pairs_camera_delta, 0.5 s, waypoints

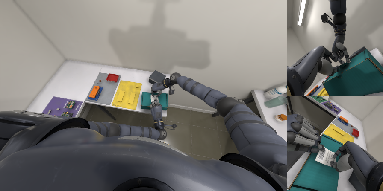R 93 2 768, -4 60 80, -98 -16 8, 4, tips 17 32 123, 16 58 123, 6 44 71, -10 40 63, -21 39 56. L 87 53 719, -19 -52 84, 2 85 53, 6, tips 14 -32 124, 15 -62 125, 6 -44 74, -10 -40 66, -21 -39 59. Base. Head 12 62. Camera 767, 0 -47 -89

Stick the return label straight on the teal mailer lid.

R: position x=-2 y=+5 z=+6 rotation rx=-0.2 ry=-0.6 rz=+0.2 grip=+8 thumb thumb_x=-3 thumb_y=-5 thumb_z=+2 index index_x=-1 index_y=+7 index_z=+2 middle middle_x=+0 middle_y=+0 middle_z=+3 ring ring_x=+0 ring_y=+0 ring_z=+4 little little_x=+0 little_y=+0 little_z=+3 | L: position x=+0 y=-2 z=+1 rotation rx=-0.2 ry=+0.0 rz=+0.0 grip=+1 thumb thumb_x=+0 thumb_y=+1 thumb_z=+0 index index_x=+0 index_y=+0 index_z=+0 middle middle_x=+0 middle_y=+0 middle_z=+0 ring ring_x=+0 ring_y=+0 ring_z=+0 little little_x=+1 little_y=+0 little_z=-1 | base forward=+0 left=+0 turn_left=+0.0
